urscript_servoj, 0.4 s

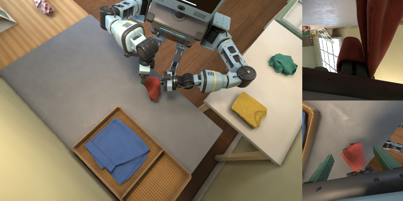R joints 147 15 -84 73 -72 107 -47, 545 -62 250, 0 1 -100, -94 -33 0, 90. L joints 134 43 -107 117 70 -2 -174, 522 -11 154, 30 -93 -23, 93 24 27, 5. Torso joints 294. Base. Camera 981 25 1041, -37 0 -93, -34 93 14
servoj([2.5579, 0.2586, -1.4578, 1.2810, -1.2530, 1.8645, -0.8149]) # right
rq_move(45) # right
servoj([2.3392, 0.7562, -1.8607, 2.0462, 1.2167, -0.0269, -3.0306]) # left
rq_move(244) # left
set_torso([0.294])
set_base([0.000, 0.000, 0.0000])

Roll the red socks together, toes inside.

servoj([2.5580, 0.2591, -1.4576, 1.2819, -1.2528, 1.8644, -0.8145]) # right
servoj([2.3512, 0.7532, -1.8766, 2.0436, 0.7177, -0.0091, -3.0382]) # left
rq_move(255) # left
